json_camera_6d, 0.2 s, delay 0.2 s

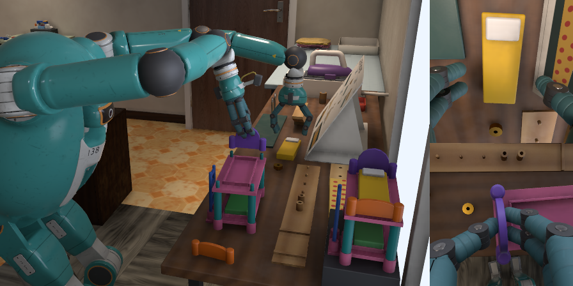R 85 -32 1191, 35 92 19, -25 29 -92, 1, tips 0 -9 144, 12 9 146, -12 9 146. L 247 -44 1502, 0 93 38, 94 13 -32, 74, tips 0 46 146, 12 -45 146, -12 -45 146. Base. Camera 599, -1 -93 -37
{"right": {"position": [0.085, -0.032, 1.191], "rotation": [0.902, -0.278, -0.329, -0.248, 0.291, -0.924], "gripper": 0.001, "thumb": [0.000, -0.009, 0.144], "index": [0.012, 0.009, 0.146], "middle": [-0.012, 0.009, 0.146]}, "left": {"position": [0.247, -0.044, 1.502], "rotation": [0.344, -0.356, 0.869, 0.939, 0.126, -0.320], "gripper": 0.074, "thumb": [0.000, 0.046, 0.146], "index": [0.012, -0.045, 0.146], "middle": [-0.012, -0.045, 0.146]}, "base": [0.000, 0.000, 0.000]}

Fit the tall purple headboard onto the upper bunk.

{"right": {"position": [0.084, -0.022, 1.191], "rotation": [0.901, -0.282, -0.329, -0.248, 0.288, -0.925], "gripper": 0.000, "thumb": [0.000, 0.026, 0.119], "index": [0.012, -0.022, 0.127], "middle": [-0.012, -0.021, 0.128]}, "left": {"position": [0.247, -0.044, 1.502], "rotation": [0.344, -0.355, 0.869, 0.939, 0.126, -0.320], "gripper": 0.074, "thumb": [0.000, 0.046, 0.145], "index": [0.012, -0.045, 0.147], "middle": [-0.012, -0.045, 0.146]}, "base": [0.000, 0.000, 0.000]}
